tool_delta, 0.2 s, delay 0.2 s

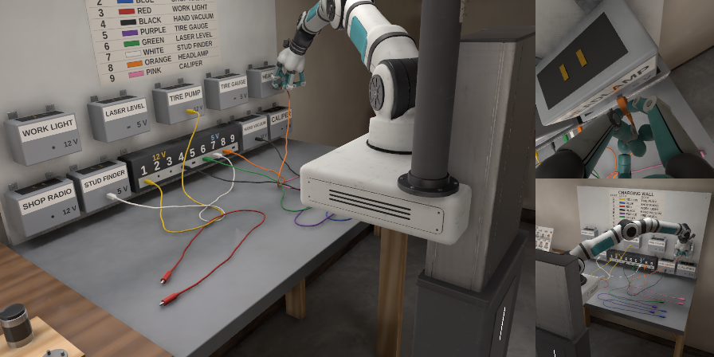R 28 283 1663, -43 84 34, 67 54 -50, 39, tips 0 28 100, 11 3 144, 16 22 109, -16 22 108, -14 3 145. Base. Camera 526, -2 36 93, 100 5 0

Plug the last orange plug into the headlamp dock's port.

R499496503500500500501t500500501i489496495m500500500r500500500l514497494 B500500500
